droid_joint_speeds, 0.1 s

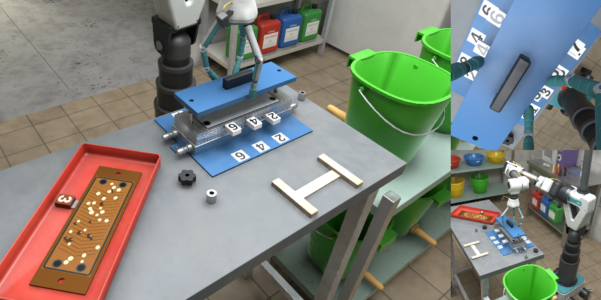R joints 124 60 -101 134 110 -91 -100, 445 -217 116, 0 0 -100, -99 13 0, 84, tips 0 -71 198, 22 25 198, -32 24 199. Torso joints 284. Base. Camera 987 -841 587, -51 58 -63, 72 69 7

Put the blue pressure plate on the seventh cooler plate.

[-0.21, 0.03, -0.10, 0.10, -0.28, 0.14, 0.05, 0.61, 0.000, 0.000, 0.000, 0.000, 0.000, 0.000, 0.000, 0.000, 0.000, 0.000, 0.000, 0.000, 0.00]
